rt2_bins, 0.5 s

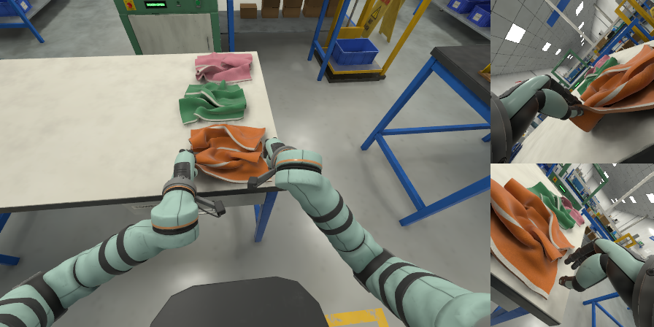R 467 -111 856, 20 0 -98, 98 0 20, 25, tips 11 19 104, 20 56 108, 2 57 106. L 469 92 869, 59 3 -80, -80 -4 -59, 0, tips 13 -29 106, 18 -41 105, 3 -42 105. Base. Head -6 46. Camera 164 -8 1308, 55 -7 -83, -10 -99 2

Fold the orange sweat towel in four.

0 126 130 116 129 148 128 129 129 128 128 126 129 127 128 130 128 128 128 128 128 128 128 255 128 128 128 128 128 128 128 128 128 128 128 128 128 128
